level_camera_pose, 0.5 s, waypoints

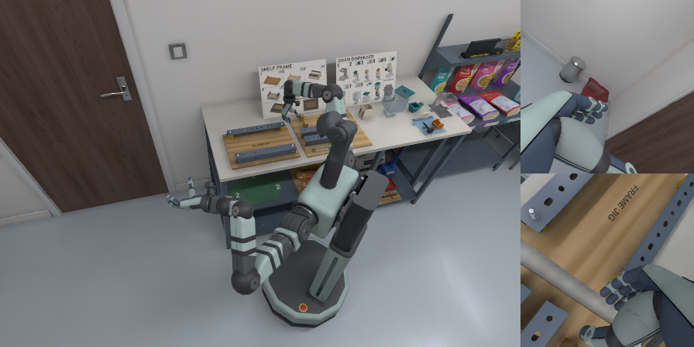R 228 1138 1337, 63 77 3, -77 63 -7, 41, tips 13 13 104, 17 66 105, 3 65 105, -11 66 102. L -250 899 665, -56 5 82, 77 -34 54, 81, tips 13 10 103, 18 -89 104, 3 -89 105, -11 -90 102. Base. Camera 2081, 3 77 64, 100 -4 0
R557784584563577503423563493041t500500500i500500500m500500500r500500500 L438725416444505582577466554081t500500500i500500500m500500500r500500500 B500500500

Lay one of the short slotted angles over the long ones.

R573784588554577467433564539041
